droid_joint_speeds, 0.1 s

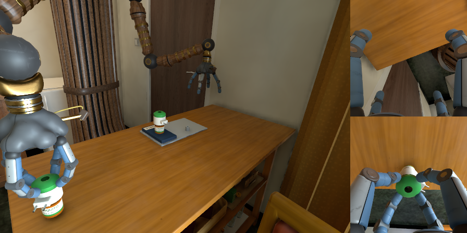R joints 87 52 -84 72 52 -83 50, 525 -735 110, 0 0 -100, 42 -91 0, 51, tips 0 -36 178, 36 0 178, 0 35 178, -35 0 178. L joints -2 11 11 103 -2 -113 81, 599 305 156, 0 0 -100, 0 -100 0, 195, tips 0 110 179, 110 0 179, 0 -110 179, -110 0 179. Torso joints 567. Base. Camera 953 -932 427, -39 85 -36, 90 43 4

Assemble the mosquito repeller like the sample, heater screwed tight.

[-0.04, -0.03, 0.01, -0.08, -0.02, 0.05, -0.03, 0.81, 0.000, -0.058, 0.029, 0.082, 0.001, 0.039, -0.001, 0.084, 0.043, -0.079, -0.002, 0.039, 0.00, 0.00, 0.00, 0.00, 0.00, 0.00, 0.00, 0.00, 0.000, 0.000, 0.000, 0.000, 0.000, 0.000, 0.000, 0.000, 0.000, 0.000, 0.000, 0.000, 0.000, 0.000, 0.000, 0.00]
